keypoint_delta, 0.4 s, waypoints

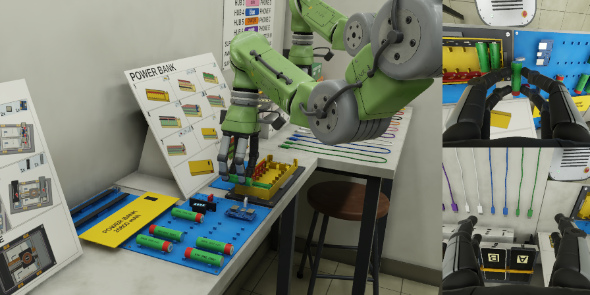R 233 277 1338, 0 100 0, -32 0 -95, 126, tips 18 -74 147, 18 74 147, -18 74 147, -18 -75 146. L 43 363 916, -7 99 -14, -41 -16 -90, 12, tips 19 14 147, 18 -14 146, -18 -14 146, -18 14 146. Base. Camera 420, 1 31 95, 100 -3 0

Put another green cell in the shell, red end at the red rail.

R500499499500501501501501500t500500500i500500500m500500500r500500500 L555506568501498499492497478t500489496i500516494m500513494r500484493 B499500500
